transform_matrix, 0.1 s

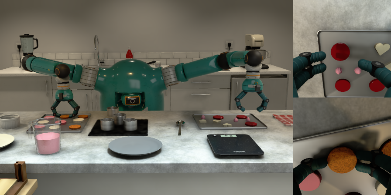R 359 -310 4, 1 1 -100, 12 99 1, 46, tips 0 -33 130, 12 30 130, -12 30 130. L 517 566 73, 1 0 -100, -2 -100 0, 54, tips 0 36 133, 12 -35 134, -12 -35 134. Base. Camera 2003 127 448, -98 -2 -21, -2 100 -1
right matrix: -0.993 0.121 0.009 0.359 0.121 0.993 0.006 -0.310 -0.008 0.007 -1.000 0.004; gripper: 0.046; thumb: 0.000 -0.033 0.130; index: 0.012 0.030 0.130; middle: -0.012 0.030 0.130
left matrix: 1.000 -0.024 0.007 0.517 -0.024 -1.000 0.003 0.566 0.007 -0.003 -1.000 0.073; gripper: 0.054; thumb: 0.000 0.036 0.133; index: 0.012 -0.035 0.134; middle: -0.012 -0.035 0.134
base: 0.000 0.000 0.000

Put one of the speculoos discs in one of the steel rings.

right matrix: -0.993 0.121 0.009 0.359 0.121 0.993 0.006 -0.310 -0.008 0.007 -1.000 0.005; gripper: 0.043; thumb: 0.000 -0.032 0.130; index: 0.012 0.028 0.130; middle: -0.012 0.029 0.130
left thumb: 0.000 0.036 0.134
